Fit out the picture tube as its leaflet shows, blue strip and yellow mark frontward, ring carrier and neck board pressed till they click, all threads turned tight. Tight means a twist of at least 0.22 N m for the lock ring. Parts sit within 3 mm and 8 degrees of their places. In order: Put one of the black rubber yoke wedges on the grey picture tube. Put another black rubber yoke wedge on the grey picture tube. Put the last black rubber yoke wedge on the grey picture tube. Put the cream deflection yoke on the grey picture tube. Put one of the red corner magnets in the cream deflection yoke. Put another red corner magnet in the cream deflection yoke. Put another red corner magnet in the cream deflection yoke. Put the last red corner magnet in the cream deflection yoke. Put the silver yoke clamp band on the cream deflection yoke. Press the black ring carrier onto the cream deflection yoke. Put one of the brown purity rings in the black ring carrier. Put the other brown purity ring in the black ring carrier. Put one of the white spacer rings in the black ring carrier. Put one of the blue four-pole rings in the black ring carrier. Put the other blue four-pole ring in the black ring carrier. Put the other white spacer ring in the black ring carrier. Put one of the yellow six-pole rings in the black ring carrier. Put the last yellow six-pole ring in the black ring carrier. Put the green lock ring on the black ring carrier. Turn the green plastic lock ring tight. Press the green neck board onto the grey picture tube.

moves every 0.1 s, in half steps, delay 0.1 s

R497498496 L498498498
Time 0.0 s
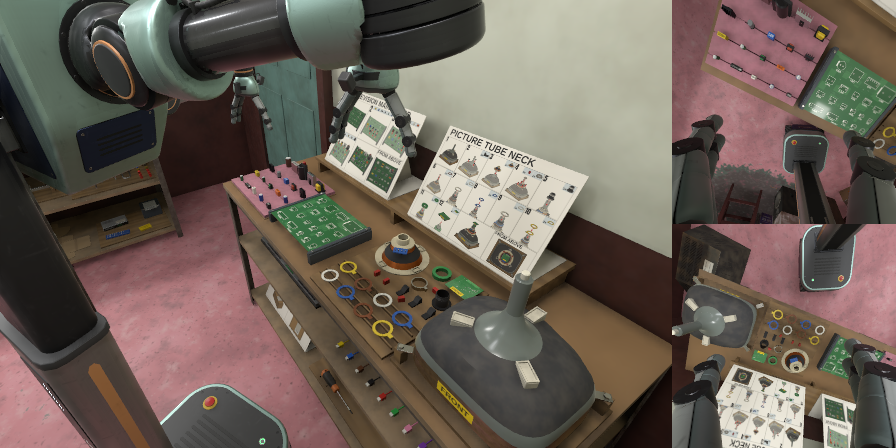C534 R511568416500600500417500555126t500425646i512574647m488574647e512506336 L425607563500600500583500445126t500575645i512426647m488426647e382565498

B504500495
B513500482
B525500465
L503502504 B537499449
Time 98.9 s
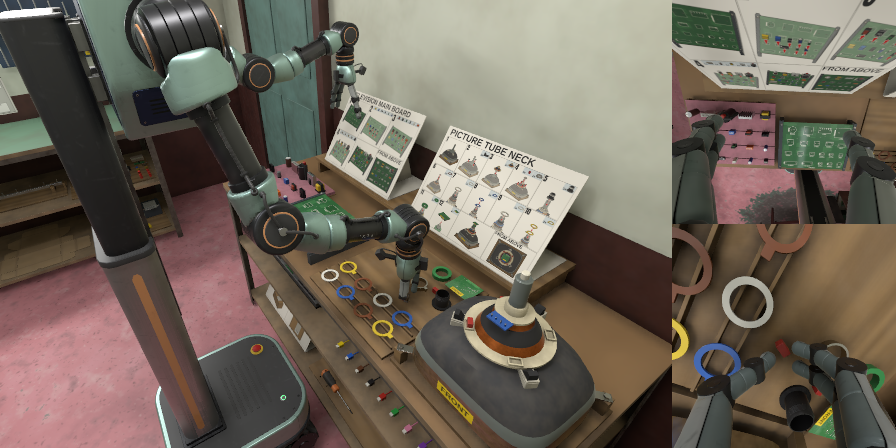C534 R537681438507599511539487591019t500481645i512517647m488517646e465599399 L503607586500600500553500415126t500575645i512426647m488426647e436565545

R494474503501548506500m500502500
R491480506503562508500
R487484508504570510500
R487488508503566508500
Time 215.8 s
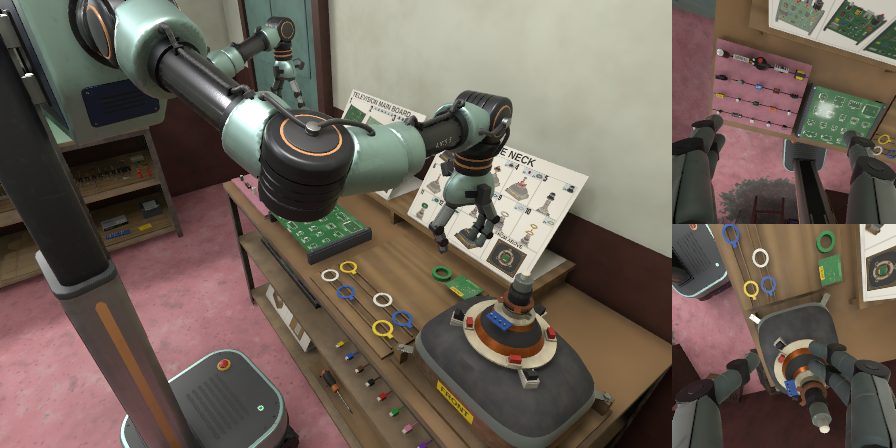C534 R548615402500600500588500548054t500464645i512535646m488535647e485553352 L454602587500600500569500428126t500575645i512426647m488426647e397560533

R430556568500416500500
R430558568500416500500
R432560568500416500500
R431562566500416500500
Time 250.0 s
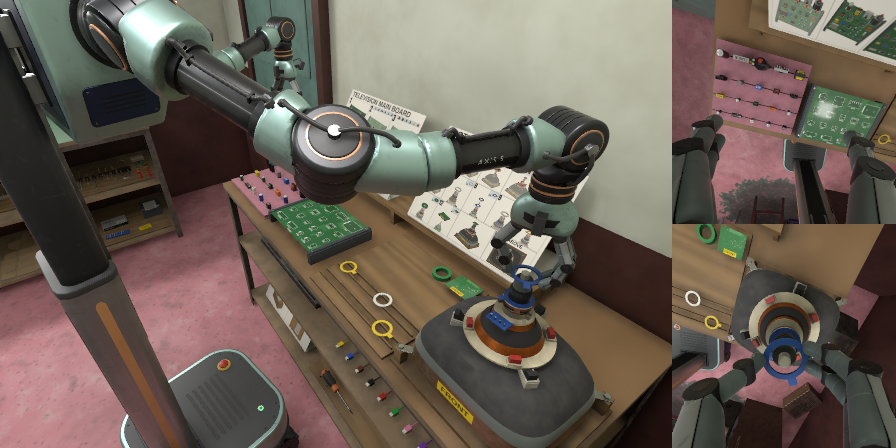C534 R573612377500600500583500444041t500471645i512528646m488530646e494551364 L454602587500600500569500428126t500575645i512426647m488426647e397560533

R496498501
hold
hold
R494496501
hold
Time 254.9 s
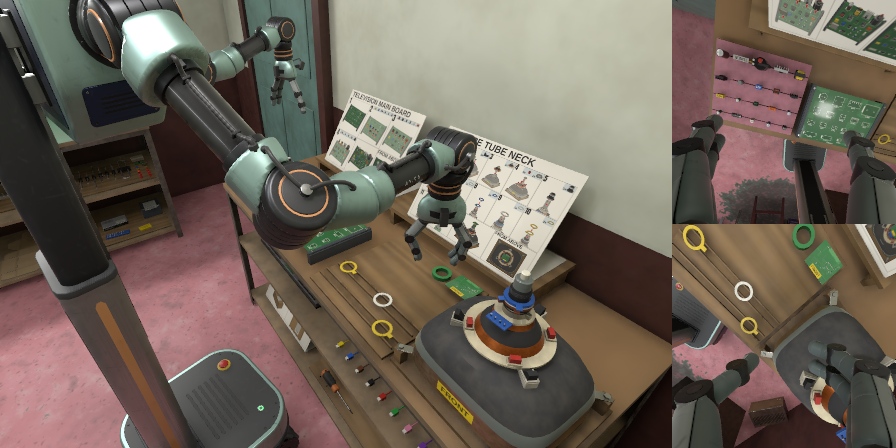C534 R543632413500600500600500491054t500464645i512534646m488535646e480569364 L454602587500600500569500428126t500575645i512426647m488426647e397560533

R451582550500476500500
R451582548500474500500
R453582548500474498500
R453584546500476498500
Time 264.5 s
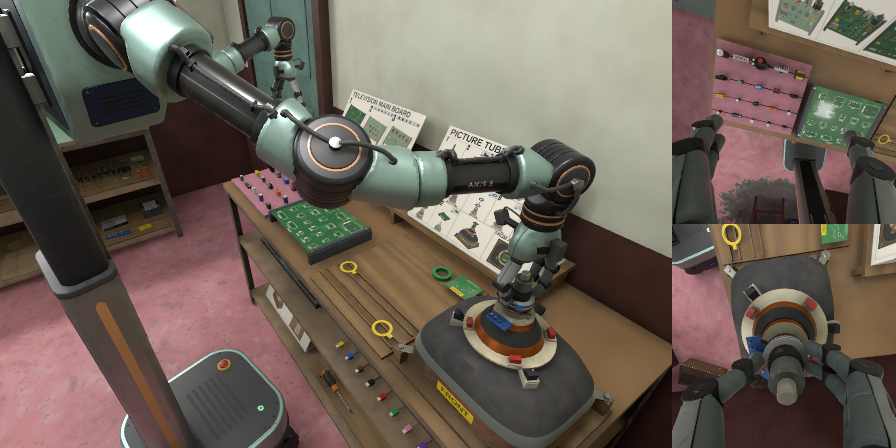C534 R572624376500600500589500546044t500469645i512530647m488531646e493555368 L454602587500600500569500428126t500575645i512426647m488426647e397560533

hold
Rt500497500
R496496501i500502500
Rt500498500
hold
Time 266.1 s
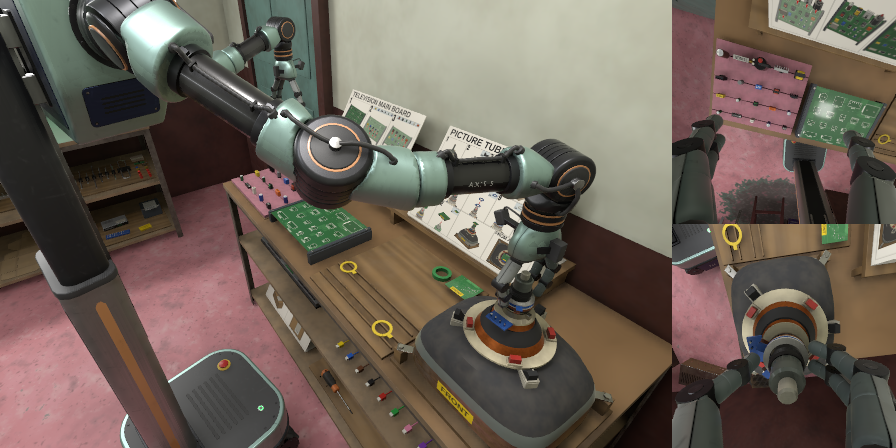C534 R572622376500600500589500546052t500465645i512534647m488534646e493555367 L454602587500600500569500428126t500575645i512426647m488426647e397560533

R495446505
R487466522500498500500
R481486544500494500500
R464512566500492502500
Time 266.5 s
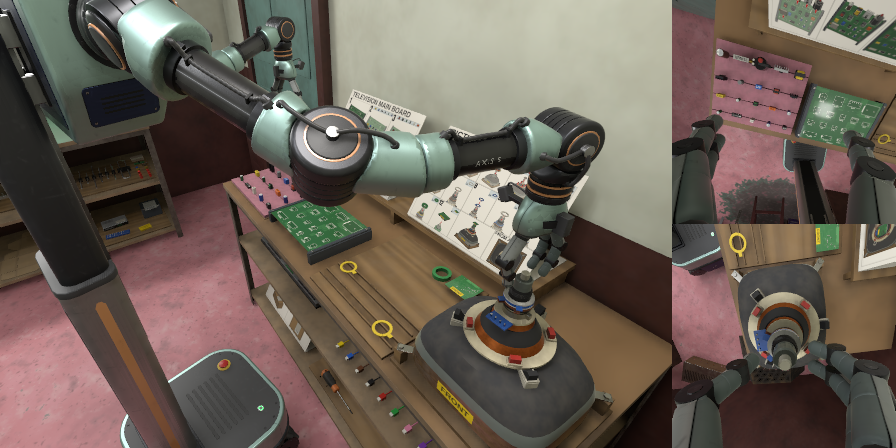C534 R571612379500600500588500547053t500464645i512534647m488534646e493552363 L454602587500600500569500428126t500575645i512426647m488426647e397560533

R450526581502490500500
R440536584502488500500
R438538581500488500500
R434542579500488500500
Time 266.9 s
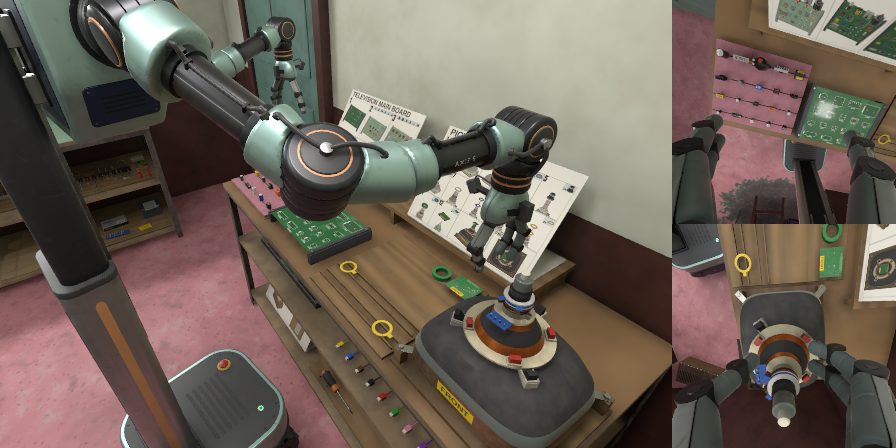C534 R562619396500600500584500554053t500464645i512534647m488534646e488559363 L454602587500600500569500428126t500575645i512426647m488426647e397560533

R434542579500490500500
R435542575502490500500
R433546575502488502500
R433548575500488500500
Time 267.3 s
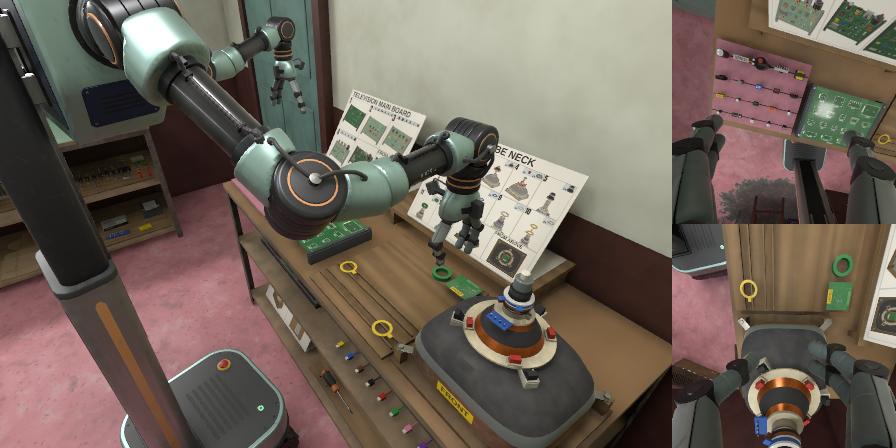C534 R550627410500600500580500560053t500464645i512534647m488534646e483567366 L454602587500600500569500428126t500575645i512426647m488426647e397560533

R433548575500488500500
R435546573500488500500
R433550573500488500500
R433550573500490500500
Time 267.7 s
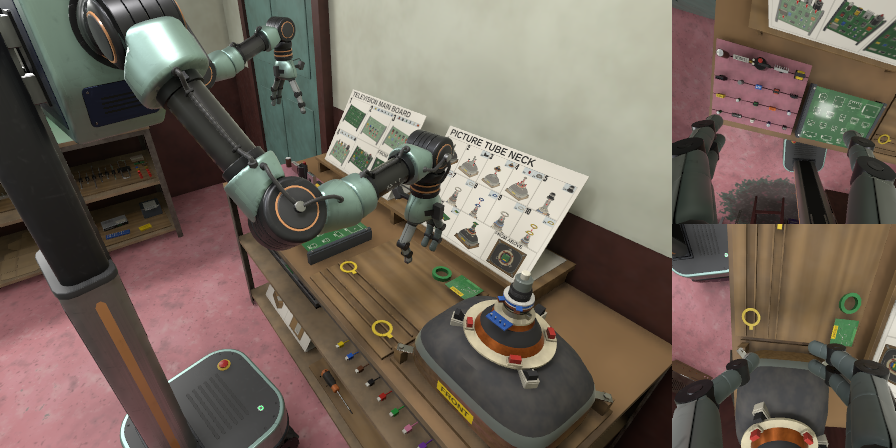C534 R537637426500600500575500566053t500464645i512534647m488534646e475580375 L454602587500600500569500428126t500575645i512426647m488426647e397560533

R436550571500490500500
R436552571500488500500
R437554573500488500500
R437554573500488500500
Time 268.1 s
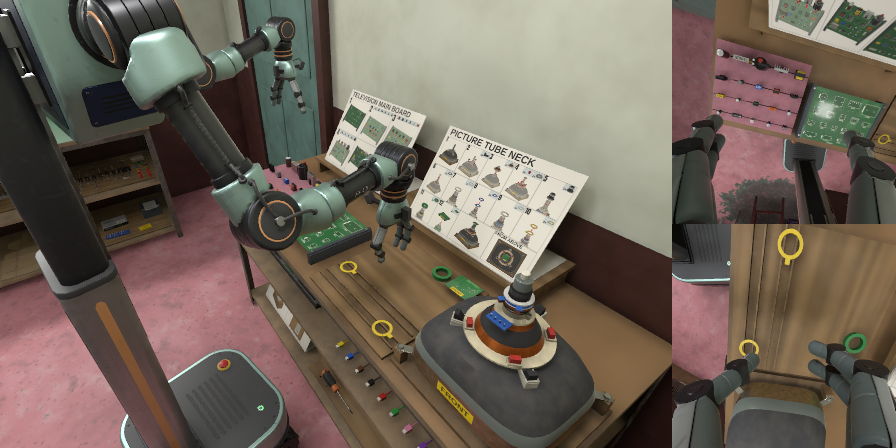C534 R524649441500600500569500572053t500464645i512534647m488534646e463590388 L454602587500600500569500428126t500575645i512426647m488426647e397560533

R439556573502488500500
R441556572502488498500
R442558570500490498500
R444560568500490500500
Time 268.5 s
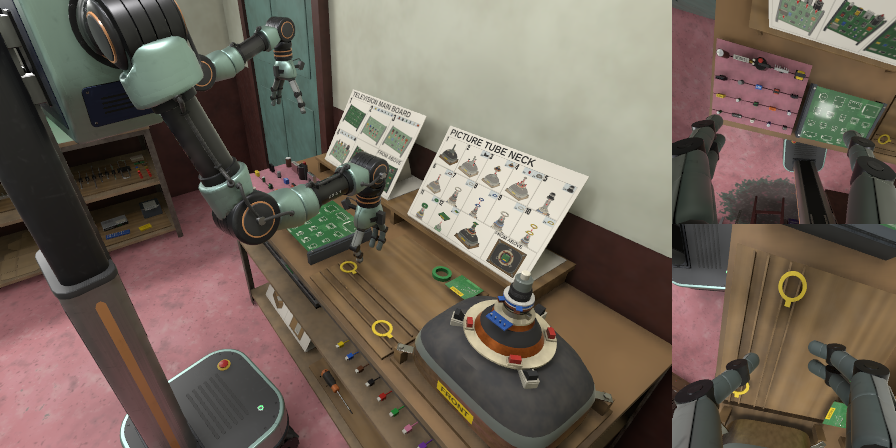C534 R511661456500600500563500578053t500464645i512534647m488534646e452595403 L453602587500600500569500428126t500575645i512426647m488426647e397560533

R450560565500490500500
R463550548502492500500
R475540532
R488522514502498498500
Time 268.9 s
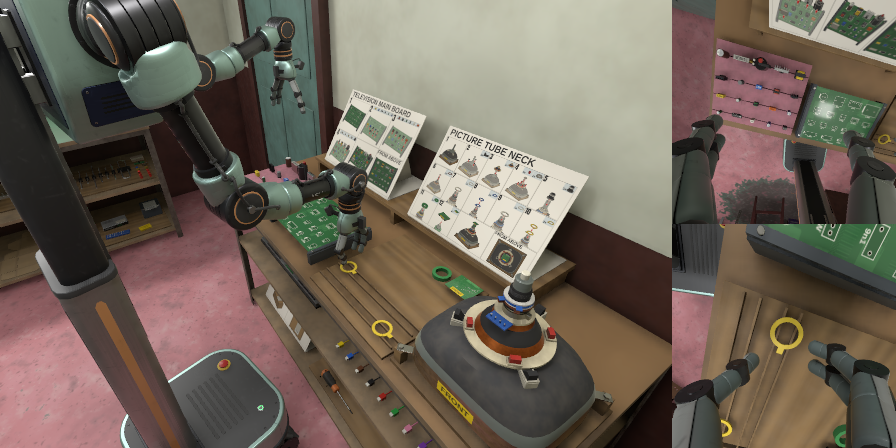C534 R500675470499600500557500582053t500464645i512534647m488534646e445594417 L453602587500600500569500428126t500575645i512426647m488426647e397560533

hold
R498498498500500500500
hold
hold
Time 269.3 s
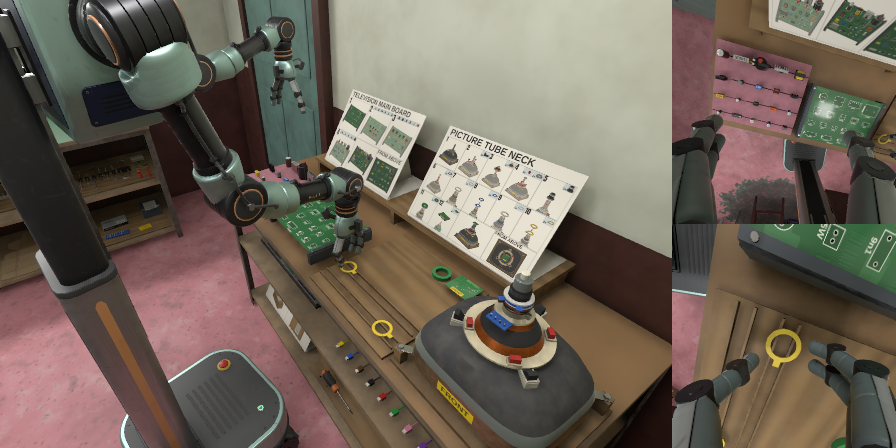C534 R499677472500600500556500583053t500464645i512534647m488534646e445594418 L453602587500600500569500428126t500575645i512426647m488426647e397560533

hold
hold
R502498498
R504500497
hold
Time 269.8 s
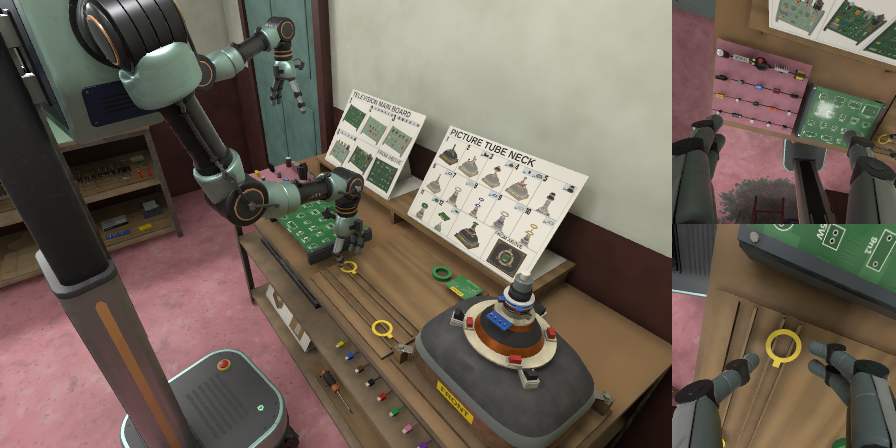C534 R500677472500600500556500583053t500464645i512534647m488534646e445594418 L453602587500600500569500428126t500575645i512426647m488426647e397560533

hold
hold
R496520499
R494540499
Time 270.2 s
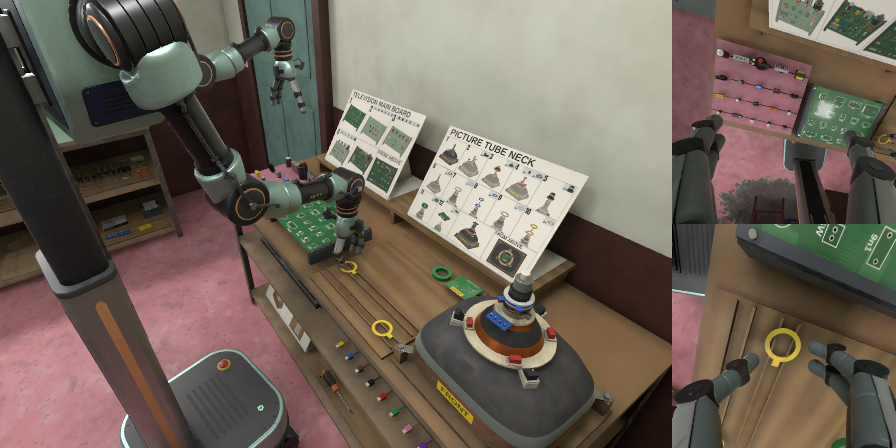C534 R500677472500600500556500583053t500464645i512534647m488534646e446594418 L453602587500600500569500428126t500575645i512426647m488426647e397560533

R496542499
R498532500
R500518500
hold
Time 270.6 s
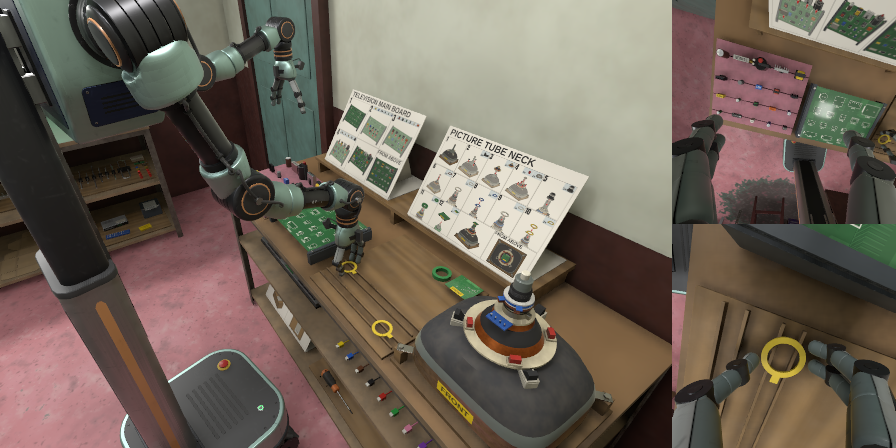C534 R499686472500600500556500583053t500464645i512534646m488534646e448593420 L453602587500600500569500428126t500575645i512426647m488426647e397560533

hold
Rt500504500i500496500m500496500
hold
Rt500505500i500495500m500495500
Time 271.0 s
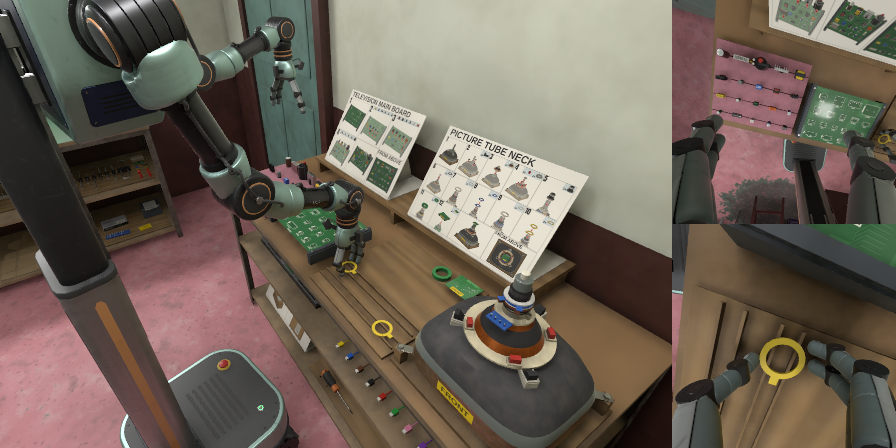C534 R500686472500600500556500583050t500466645i512533646m488533646e448593421 L453602587500600500569500428126t500575645i512426647m488426647e397560533

Rt500504500m500495500
Rt500504500i500495500
Rt500499500i500495500m500501500
Rt500499500i500499500
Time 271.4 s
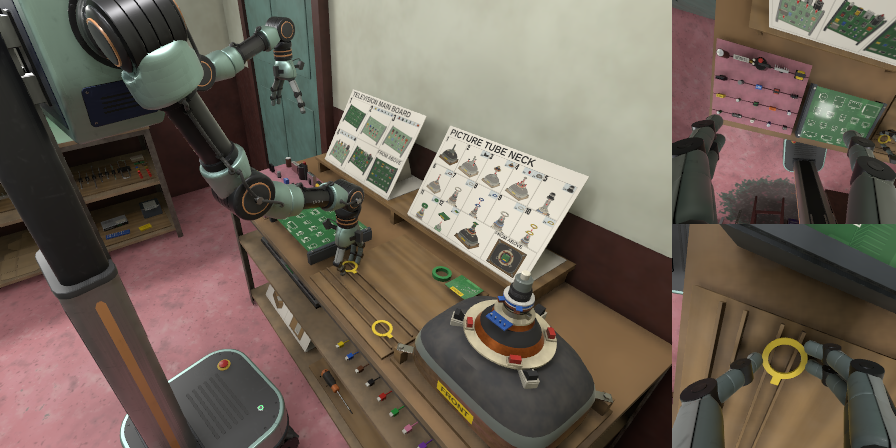C534 R500686472500600500556500583045t500468645i512529647m488531647e448593421 L453602587500600500569500428126t500575645i512426647m488426647e397560533

Rt500507499i500495499m500494499
Rt500516497i500490498m500489498
Rt500521494i500485497m500485497
hold
Rt500520493i500485496m500484496
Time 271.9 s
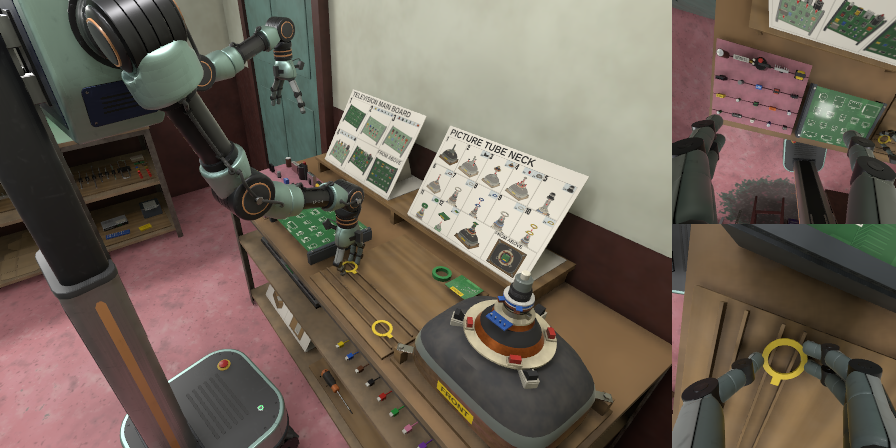C534 R499686472500600500556500583041t500470645i512528646m488529646e448593420 L453602587500600500569500428126t500575645i512426647m488426647e397560533

Rt500520494
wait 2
R498484498
R500464498500502500500
R503442493500506500500
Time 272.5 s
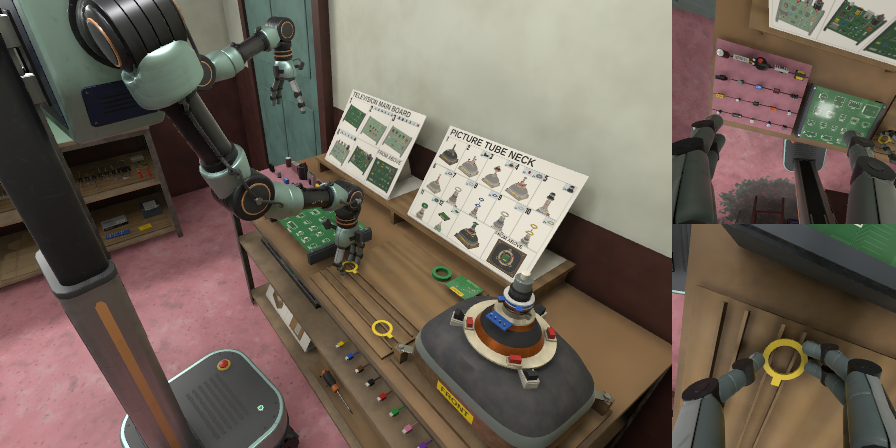C534 R499684472500600500557500582041t500471645i512527646m488529646e447594419 L453602587500600500569500428126t500575645i512426647m488426647e397560533

R510426484500512500500
R523420464500526500500
R540418445500540500500
R552424431500548500500
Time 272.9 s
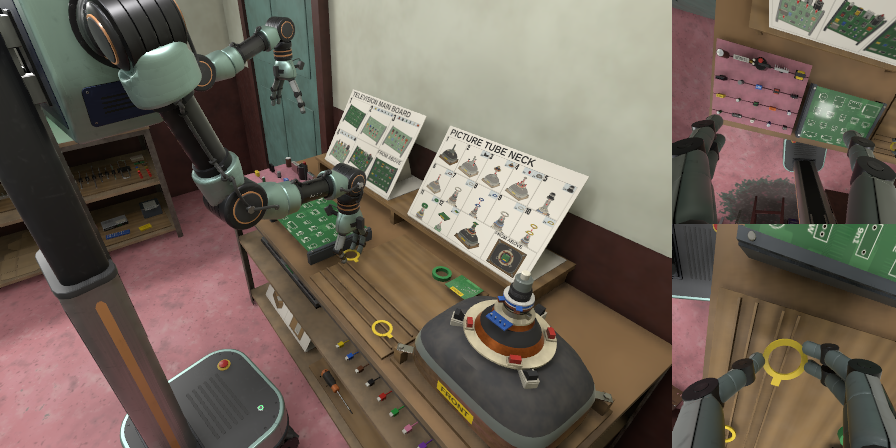C534 R502671468500600500564500577041t500471645i512527646m488529646e445595414 L453602587500600500569500428126t500575645i512426647m488426647e397560533

R555432426500548502500
R557436424500548502500
R557438424500548500500
R559438424498548500500
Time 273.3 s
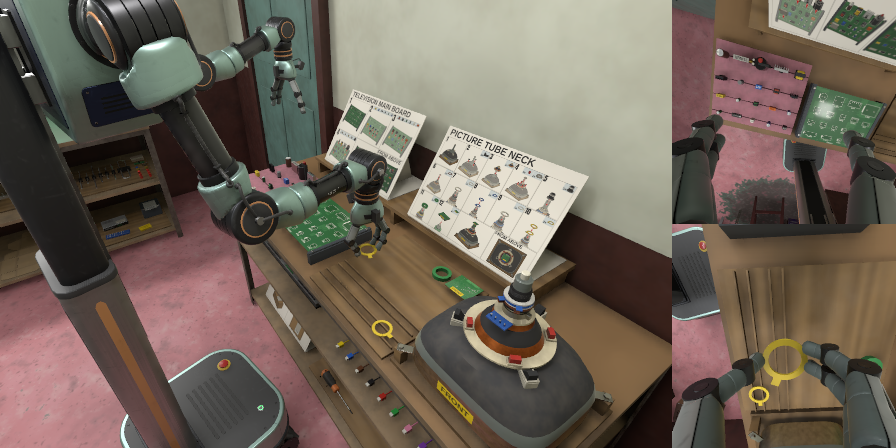C534 R513656454500600501587500550041t500471645i512527646m488529646e454594400 L454602587500600500569500428126t500575645i512426647m488426647e397560533

R559436424500548500500
R559436424500548500500
R557440424500548500500
R557438424500548502500
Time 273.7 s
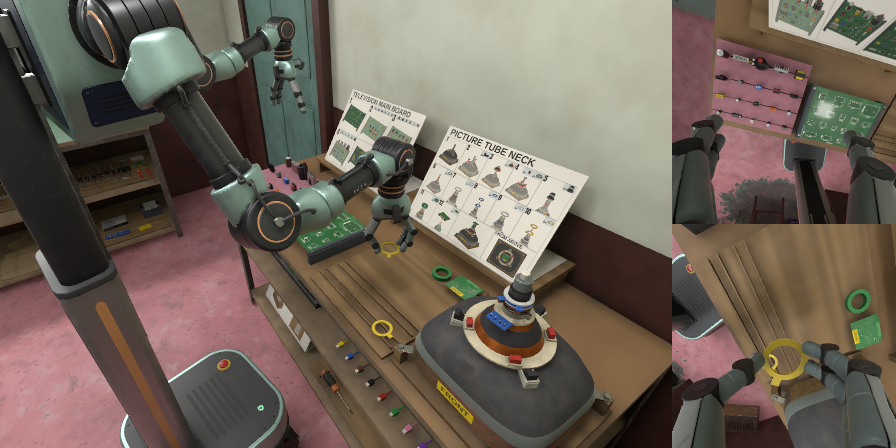C534 R526643438501600500599499517041t500471645i512527646m488529646e466588384 L453602587500600500569500428126t500575645i512426647m488426647e397560533

R557438424500548502500
R557436424500548500500
R557436424500548500500
R555436426500548500500
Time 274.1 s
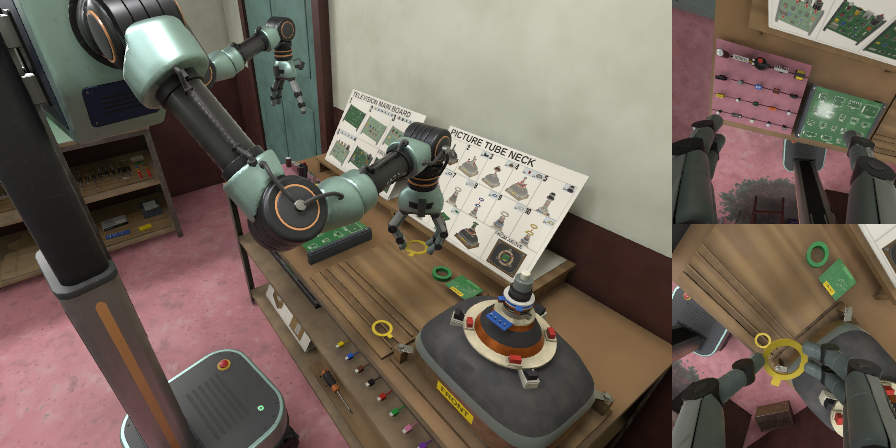C534 R539631422500600500598500482041t500471645i512527646m488529646e478575370 L454602587500600500569500428126t500575645i512426647m488426647e397560533

R557434426500548500500
R555436426500548500500
R555436424500548500500
R558438420500548498500
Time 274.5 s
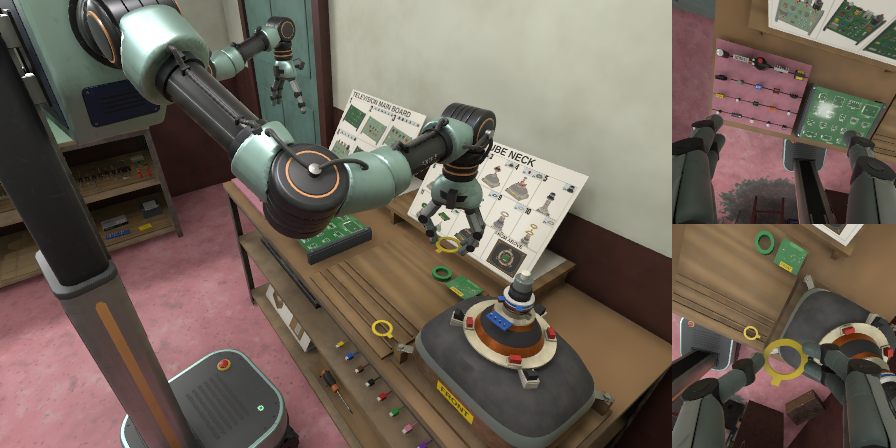C534 R552616404500600501584501445041t500471645i512527646m488529646e487556358 L454602587500600500569500428126t500575645i512426647m488426647e397560533

R558446418498548498500
R560458416498548500500
R560472416500546500500
R551496425500540498500
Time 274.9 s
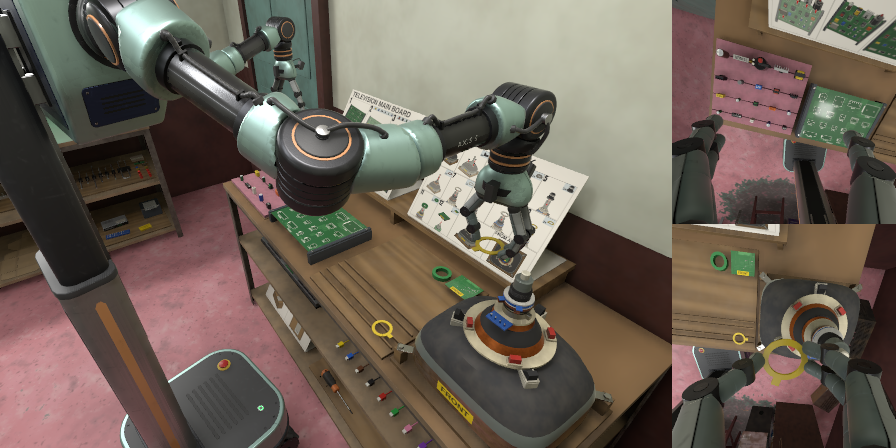C534 R564607389500600500563500422041t500471645i512527646m488529646e491550358 L454602587500600500569500428126t500575645i512426647m488426647e397560533

R537516441500534498500
R519532467498522498500
R504534489
R498522500498502498500
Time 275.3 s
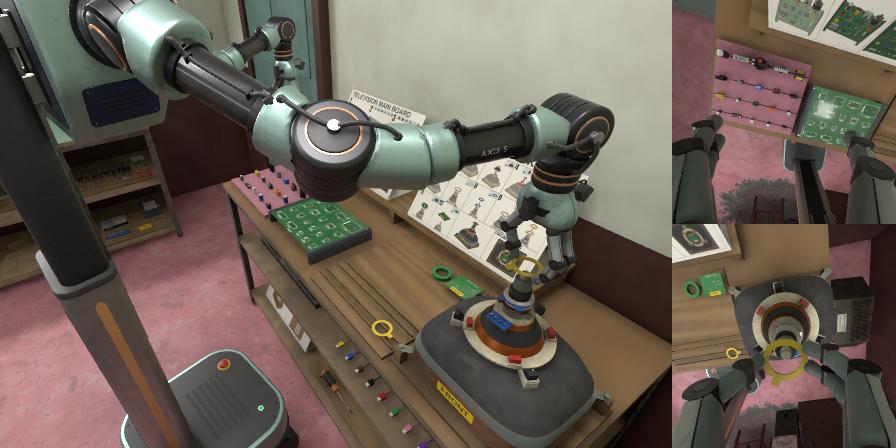C534 R573610377500600501541501409041t500471645i512527646m488529646e494551364 L454602587500600500569500428126t500575645i512426647m488426647e397560533

R496506501
hold
hold
hold
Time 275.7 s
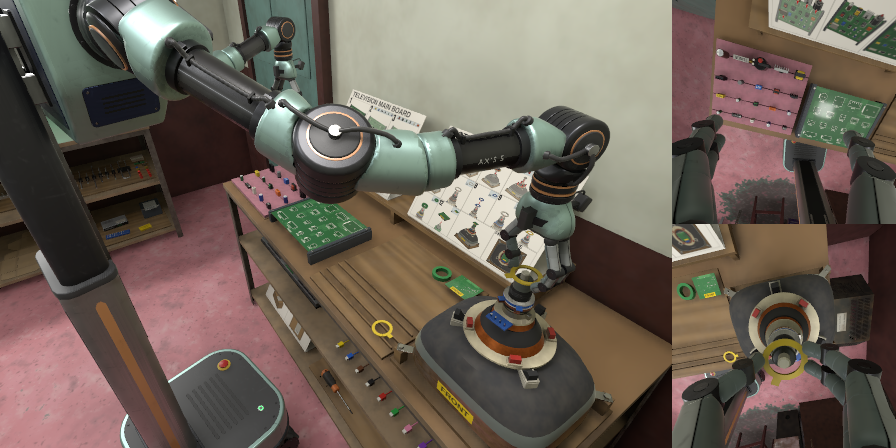C534 R573612377500600500540500409041t500471645i512527646m488529646e494551364 L454602587500600500569500428126t500575645i512426647m488426647e397560533

hold
R494496501
R492496501
hold
hold
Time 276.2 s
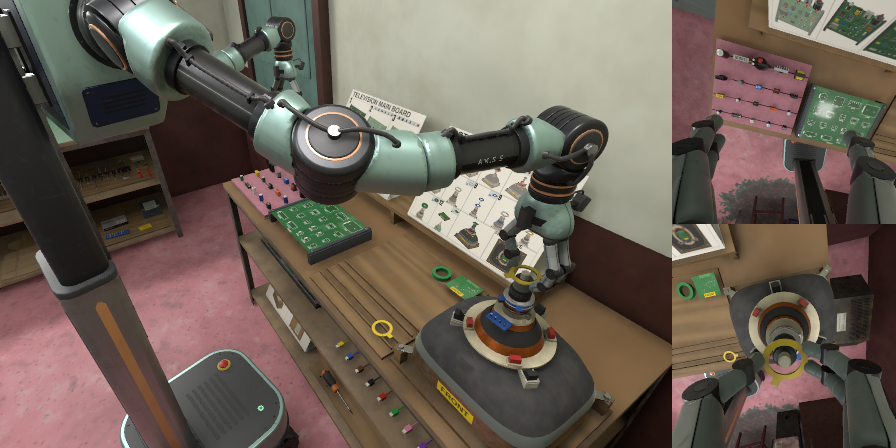C534 R573612377500600500541500409041t500471645i512527646m488529646e494551364 L454602587500600500569500428126t500575645i512426647m488426647e397560533

hold
R496512501
R498526500
R498530500
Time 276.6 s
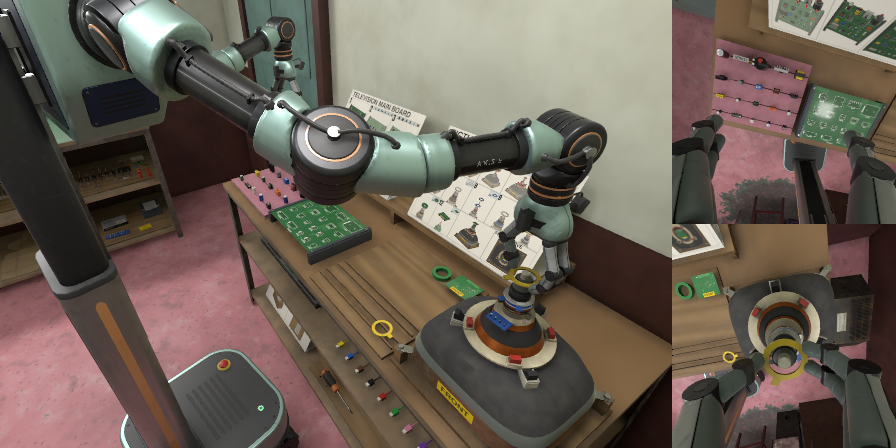C534 R573614377500600500541500409041t500471645i512527646m488529646e494551364 L454602587500600500569500428126t500575645i512426647m488426647e397560533

R498524500
R496524501
R496524499
R496520499
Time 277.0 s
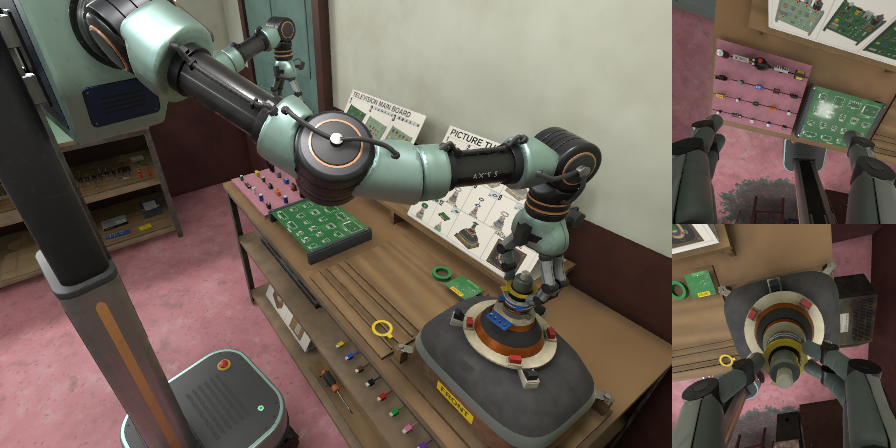C534 R573621377500600500541500409041t500471645i512527646m488529646e494554367 L454602587500600500569500428126t500575645i512426647m488426647e397560533

R496514501
R496506501
hold
hold
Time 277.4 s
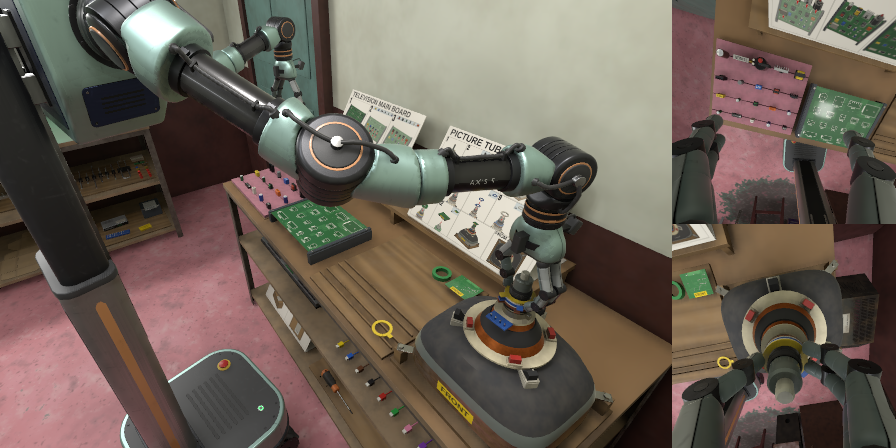C534 R573623377500600500541500409040t500471645i512527646m488529646e494555369 L454602587500600500569500428126t500575645i512426647m488426647e397560533

Rt500510498i500493499m500492499
Rt500501500i500499500m500499500
Rt500499500i500501500m500501500
Rt500498500i500503500m500503500
Rt500497500i500504500m500504500
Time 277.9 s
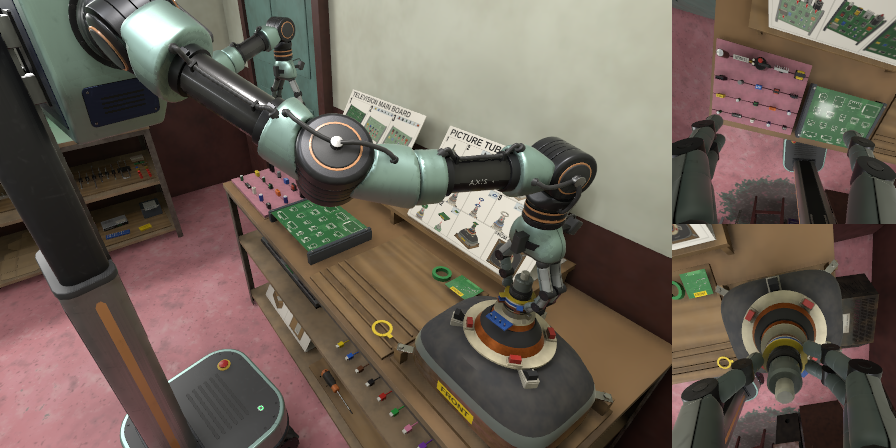C534 R573623377500600500541500409044t500469645i512529647m488531647e494555369 L454602587500600500569500428126t500575645i512426647m488426647e397560533

Rt500497500
Ri500503500
Rt500498500i500503500
hold
hold
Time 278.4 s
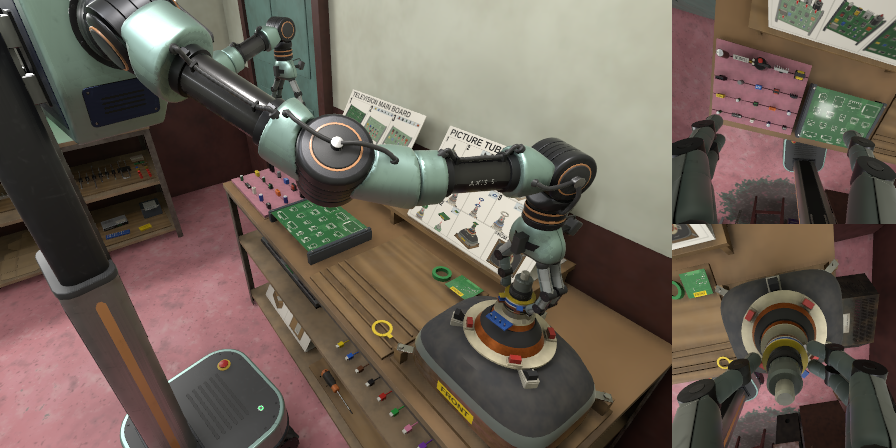C534 R573624377500600500541500409051t500465645i512533647m488534646e494555369 L454602587500600500569500428126t500575645i512426647m488426647e397560533

hold
R496474501
R496448501500498500500t500499500m500501500
R494426503500492500500
R487420508500484500500
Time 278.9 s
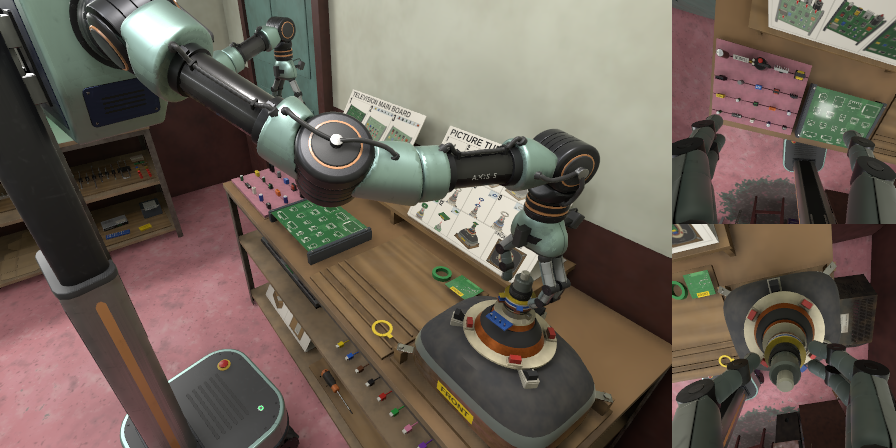C534 R573617377500600500542500409053t500465645i512534647m488534646e494552365 L454602587500600500569500428126t500575645i512426647m488426647e397560533

R473430522500476500500
R458454539502470500500
R439488552502464500500
R430518558500460502500
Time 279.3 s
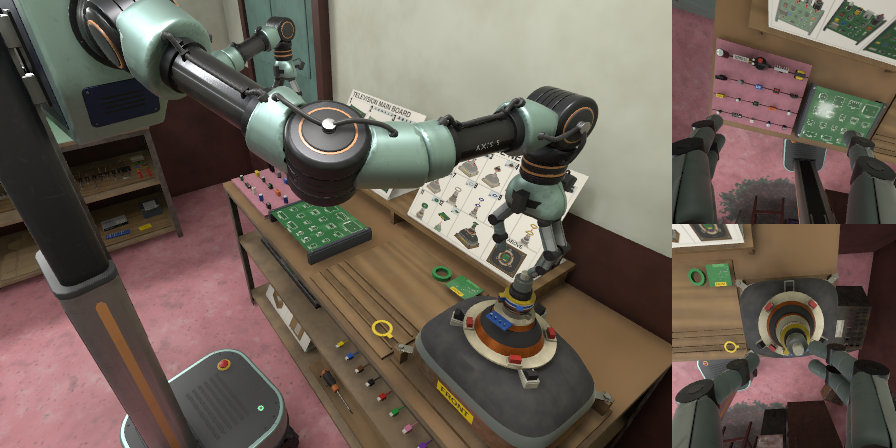C534 R569606382501600500555499417053t500464645i512534647m488535646e492548358 L454602587500600500569500428126t500575645i512426647m488426647e397560533

R424544559500456502500
R426560556502454502500
R429570548502454500500
R432576541502454500500
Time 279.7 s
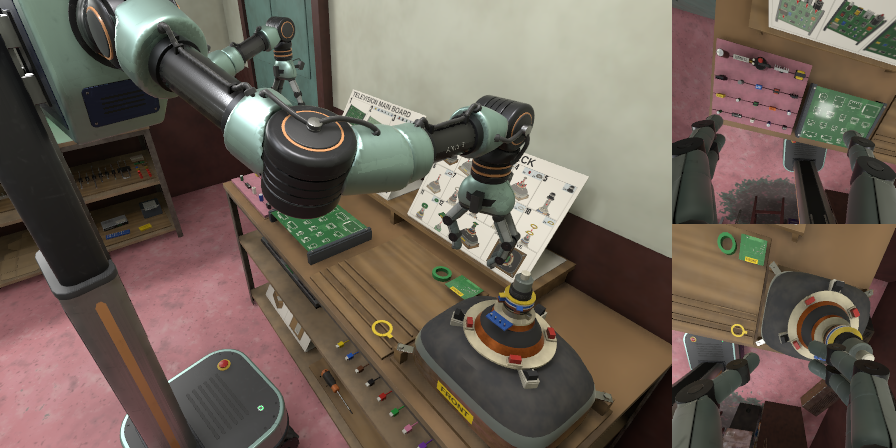C534 R553616395500600500581500441053t500464645i512534647m488535646e485550351 L454602587500600500569500428126t500575645i512426647m488426647e397560533

R435578537500456502500
R439580534500456502500
R440582532500456500500
R440586530500454500500
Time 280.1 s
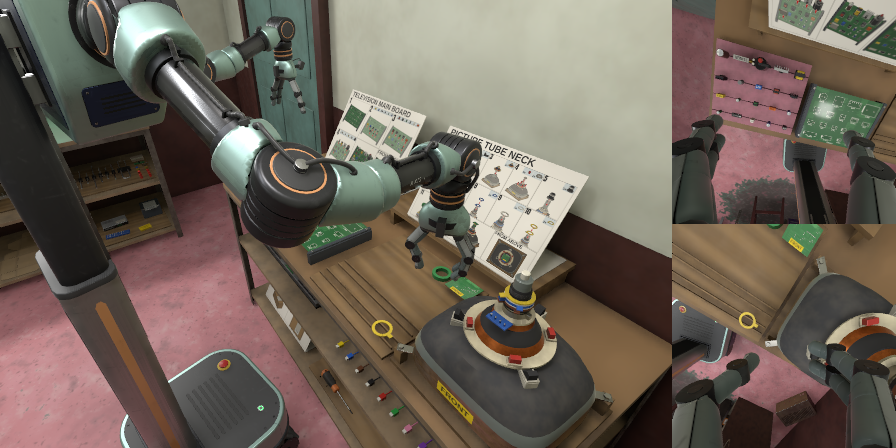C534 R542631402500600500594500466053t500464645i512534647m488535646e480559353 L454602587500600500569500428126t500575645i512426647m488426647e397560533

R442584527500456500500
R441588526500456500500
R445588523500456498500
R445588523502454498500
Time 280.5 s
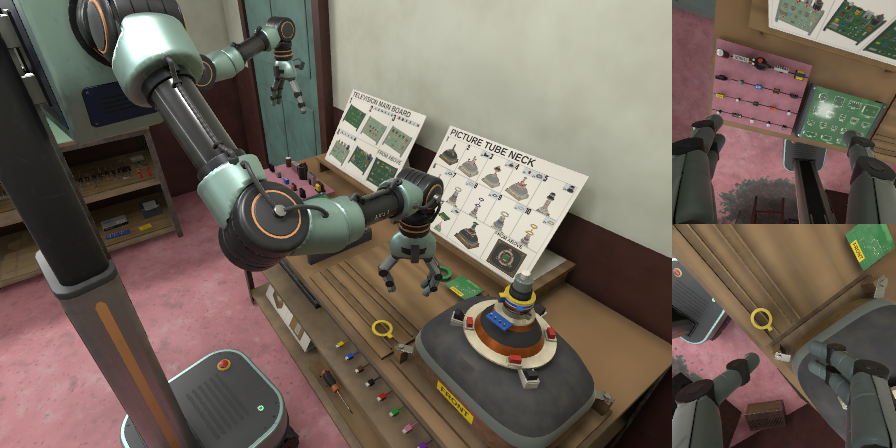C534 R530650408499600500600501499053t500464645i512534647m488535646e469574358 L454602587500600500569500428126t500575645i512426647m488426647e397560533

R447590523502454500500
R452588520500458500500
R466574516500466498500
R483552509500476498500
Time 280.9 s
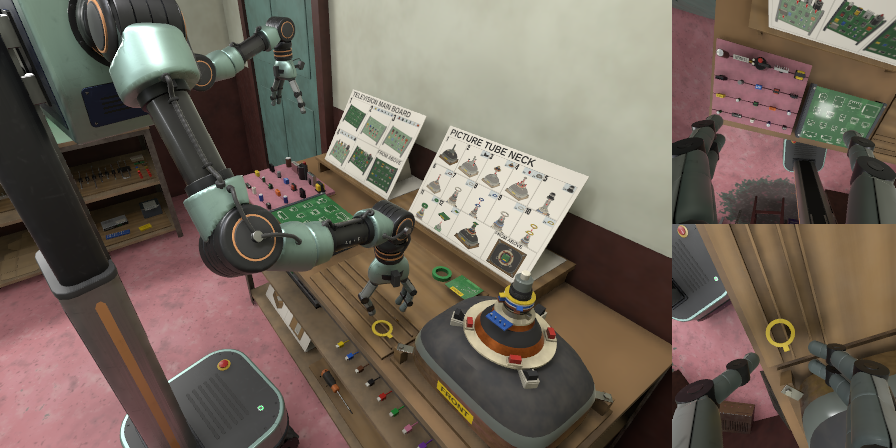C534 R518671413499600500594500534053t500464645i512534647m488535646e457587369 L454602587500600500569500428126t500575645i512426647m488426647e397560533

R492528503500486500500
hold
hold
R498498498
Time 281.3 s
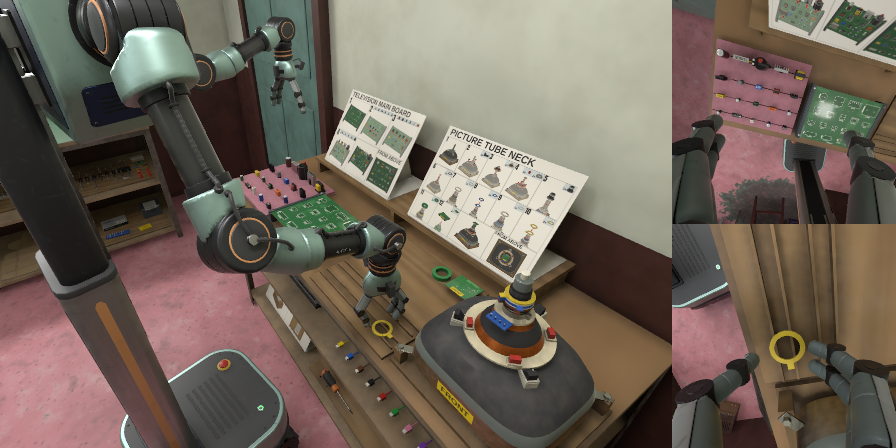C534 R517677414499600500591500542053t500464645i512534647m488535646e456588371 L454602587500600500569500428126t500575645i512426647m488426647e397560533

R498502498
R500520498
R504538499
R502542498
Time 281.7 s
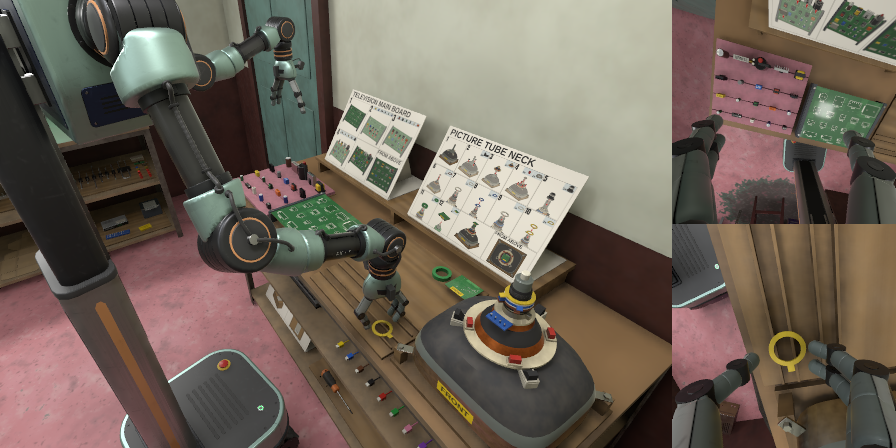C534 R517680413499600500591500542053t500464645i512534647m488535646e456588372 L453602587500600500569500428126t500575645i512426647m488426647e397560533

R500532498500500498500
R498516500
hold
Ri500501500
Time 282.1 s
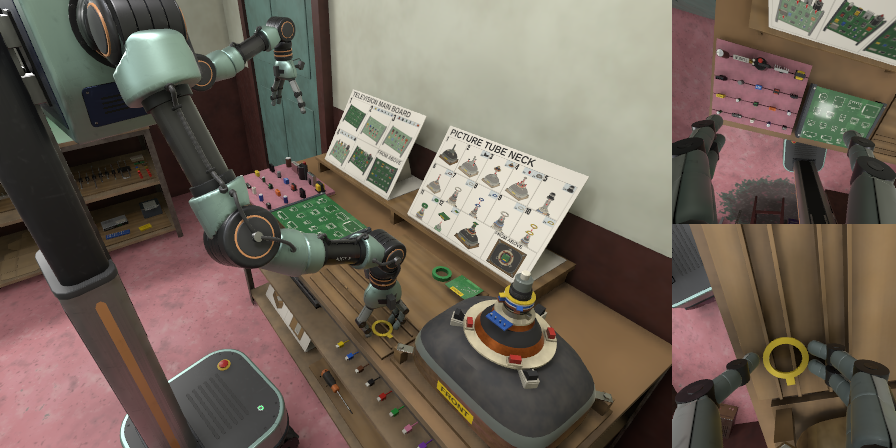C534 R518686413500600500591500542053t500464645i512534646m488534646e457590377 L454602587500600500569500428126t500575645i512426647m488426647e397560533

Rt500504500i500496500m500496500
R498500498t500505500i500495500m500495500
hold
Rt500505500i500495500m500495500
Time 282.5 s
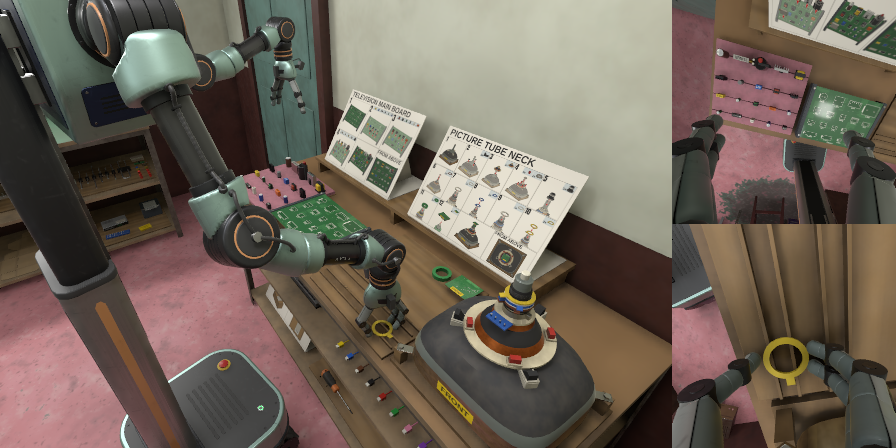C534 R518686413500600500591500542049t500466645i512532646m488533646e457590377 L453602587500600500569500428126t500575645i512426647m488426647e397560533

Rt500505500i500495500m500495500
Rt500505500i500495500m500495500
Rt500501500i500499500m500499500
Rt500508498i500495499m500495499
Rt500516495i500489497m500489497
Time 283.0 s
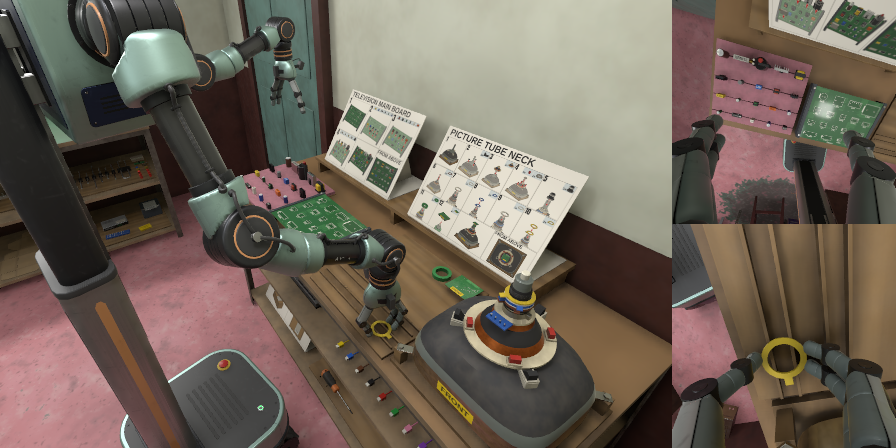C534 R518686413500600500591500542044t500468646i512529647m488530647e457590377 L453602587500600500569500428126t500575645i512426647m488426647e397560533

Rt500521493i500485496m500485496
Rt500519494
Rt500519494i500484496m500484496
Rt500519495
hold
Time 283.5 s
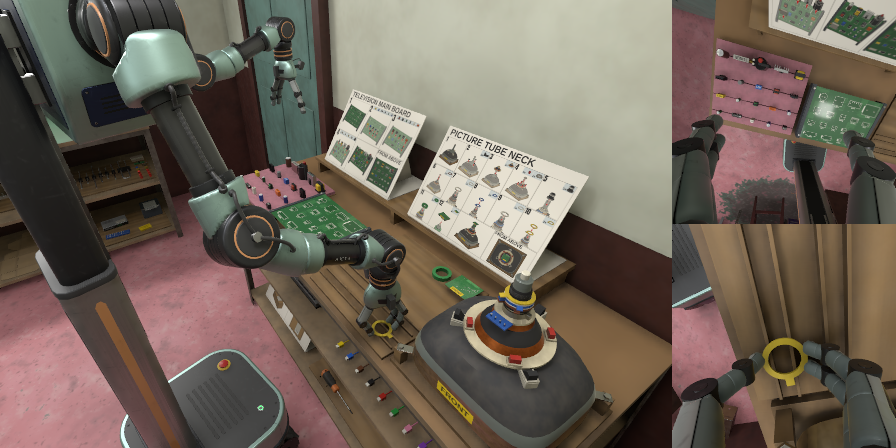C534 R518686413500600501591499542041t500471645i512528646m488529646e457590377 L453602587500600500569500428126t500575645i512426647m488426647e397560533

hold
R498486498
R498466498
R504438497500506500500
R509418494500512500500
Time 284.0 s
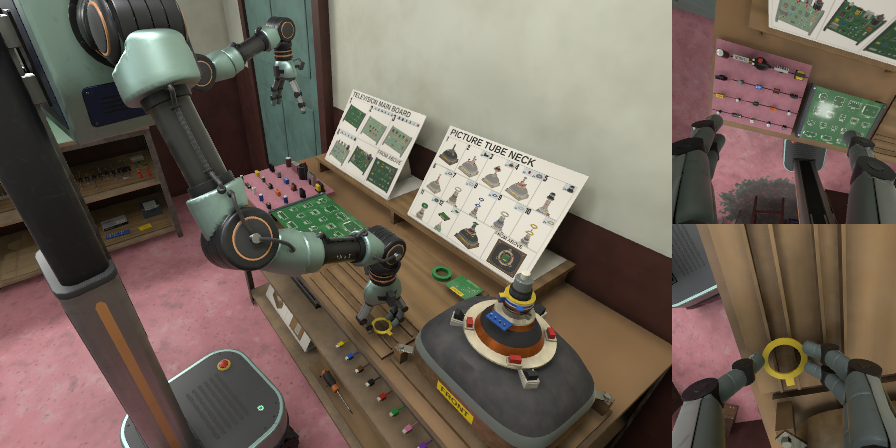C534 R518681413500600500591500541041t500470645i512528646m488529646e457589375 L454602587500600500569500428126t500575645i512426647m488426647e397560533

R524406486500518500500
R537404480500524500500
R547404476500528500500
R551404474500528502500
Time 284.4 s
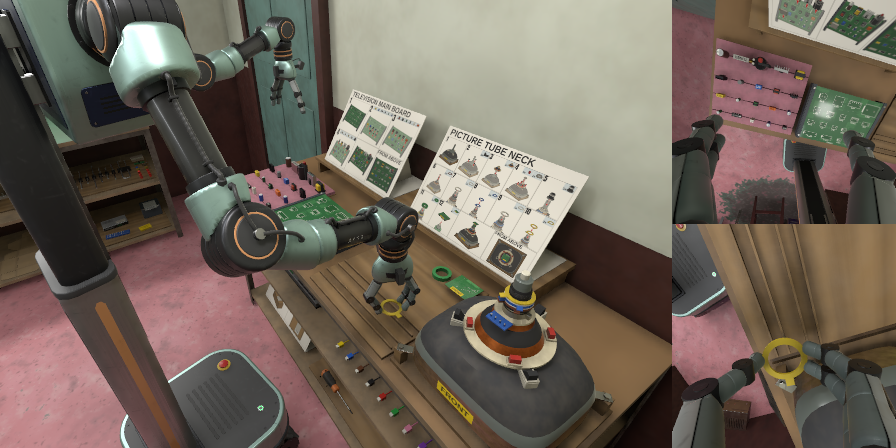C534 R525660409501600500597499525041t500470645i512528646m488529646e464580362 L453602587500600500569500428126t500575645i512426647m488426647e397560533

R550406472500526502500
R552404471500526500500
R552404470500528500500
R552406470502528500500
